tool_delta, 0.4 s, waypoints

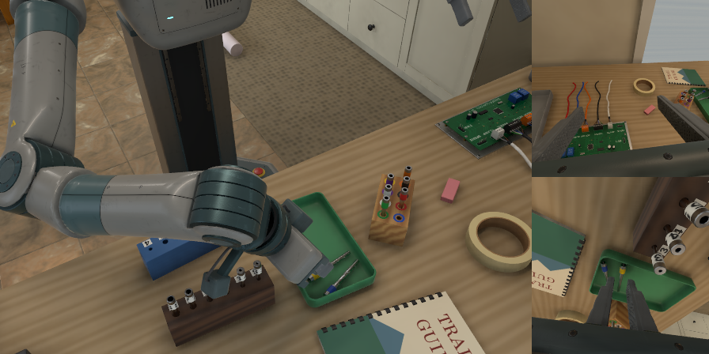R 48 598 398, 40 86 30, -60 0 80, 22. L 376 415 771, 23 54 -81, -90 -19 -39, 128. Camera 650, -3 72 69, 100 4 0

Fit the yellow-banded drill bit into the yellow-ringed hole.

R514501527500500498500 L500500500500500500500
